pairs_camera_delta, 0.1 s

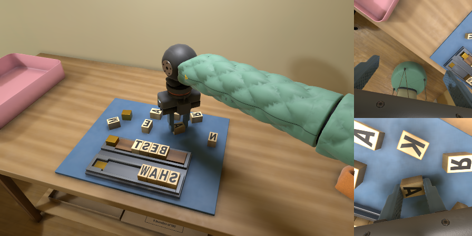R 4 22 689, -1 75 66, 93 -24 29, 35. L -437 -147 433, -1 75 66, 99 -9 12, 110. Camera 1305, 1 -75 -66

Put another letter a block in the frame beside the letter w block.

R: position x=+0 y=-4 z=-4 rotation rx=+0.1 ry=+0.1 rz=+0.0 grip=-10 | L: position x=+0 y=+0 z=+0 rotation rx=+0.1 ry=+0.0 rz=+0.0
